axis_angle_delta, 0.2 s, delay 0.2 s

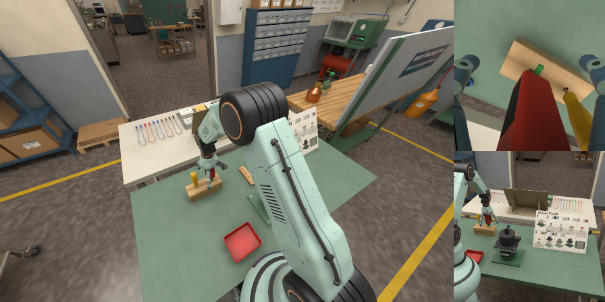R 513 121 137, 1 -1 -100, -19 98 -1, 138, tips 0 -77 147, 67 39 147, -66 38 147. Base. Camera 45 185 790, 66 -22 -72, -31 -95 0

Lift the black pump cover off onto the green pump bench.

position: 0.0 0.0 5.4; gripper: 13.8; thumb: 0.0 0.0 0.0; index: 0.0 0.0 0.0; middle: 0.0 0.0 0.0
